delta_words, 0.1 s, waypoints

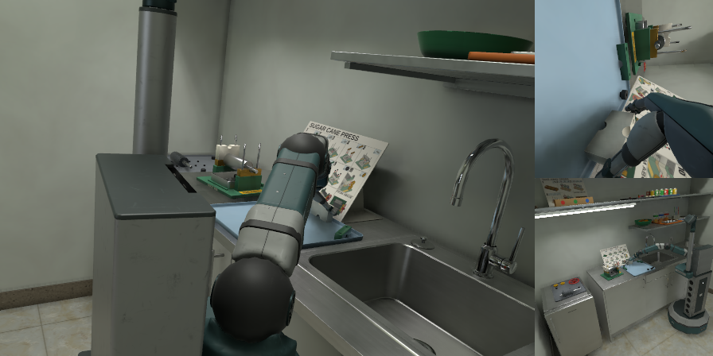R 229 419 1350, 59 74 32, -48 0 88, 96, tips 15 -15 122, 22 112 122, 4 113 125. Base. Camera 1371, 3 25 97, 99 -12 0

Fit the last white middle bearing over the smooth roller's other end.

R up 1 tipaway 0 close 2t500515503i499485504m500481501 B500500500
